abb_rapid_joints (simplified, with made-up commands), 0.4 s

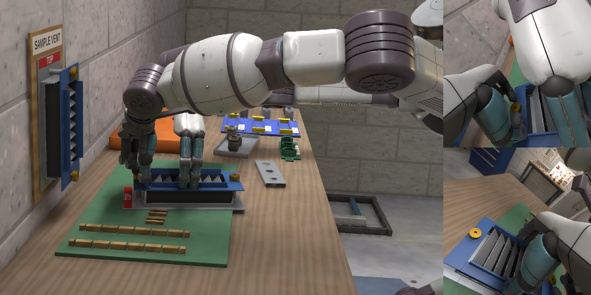R joints 122 11 -73 74 102 -73 -39, 782 205 70, 3 2 -100, -16 99 1, 97, tips 21 0 153, 30 117 154, 6 118 154. L joints -24 142 45 76 -28 46 124, 891 223 55, 1 -2 -100, -46 89 -2, 14, tips 24 -34 133, 26 -82 135, 9 -54 93. Torso joints 269. Base. Camera 688 1595 512, 1 -96 -26, -100 -3 5
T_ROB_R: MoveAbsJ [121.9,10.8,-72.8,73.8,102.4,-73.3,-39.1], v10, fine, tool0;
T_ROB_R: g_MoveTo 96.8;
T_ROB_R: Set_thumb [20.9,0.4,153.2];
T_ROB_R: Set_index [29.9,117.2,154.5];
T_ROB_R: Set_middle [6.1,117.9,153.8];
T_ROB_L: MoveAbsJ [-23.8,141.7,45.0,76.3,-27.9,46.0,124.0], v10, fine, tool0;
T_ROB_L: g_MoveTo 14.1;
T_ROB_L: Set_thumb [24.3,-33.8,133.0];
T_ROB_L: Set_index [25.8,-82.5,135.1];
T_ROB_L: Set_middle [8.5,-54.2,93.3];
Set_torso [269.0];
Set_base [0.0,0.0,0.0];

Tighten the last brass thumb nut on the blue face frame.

T_ROB_R: MoveAbsJ [121.4,10.7,-73.3,73.5,102.1,-73.2,-39.4], v20, fine, tool0;
T_ROB_R: g_MoveTo 82.1;
T_ROB_R: Set_thumb [23.0,28.3,153.3];
T_ROB_R: Set_index [29.4,99.2,155.6];
T_ROB_R: Set_middle [5.5,107.9,154.2];
T_ROB_L: MoveAbsJ [-24.2,141.8,45.0,76.0,-27.8,45.8,123.8], v10, fine, tool0;
T_ROB_L: g_MoveTo 12.9;
T_ROB_L: Set_thumb [24.3,-34.8,133.0];
T_ROB_L: Set_index [25.8,-80.4,135.1];
T_ROB_L: Set_middle [7.7,-54.2,93.2];
Set_base [0.1,0.0,0.0];
